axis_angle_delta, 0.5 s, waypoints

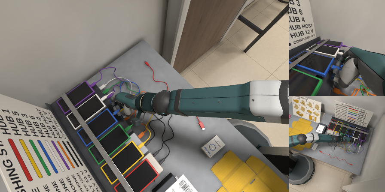R 688 531 115, 4 63 -78, 100 -3 2, 2, tips 17 34 106, 18 57 108, 6 46 62. Base. Camera 497 501 719, 27 -16 -95, -64 -77 -5

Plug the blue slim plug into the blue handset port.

position: -0.3 0.6 0.1; rotation: 0.30 -0.38 0.88 0.6; gripper: 0.0; thumb: 0.3 2.1 -1.3; index: 0.5 -2.0 -1.4; middle: 0.0 0.0 0.0
base: 0.0 0.0 0.0
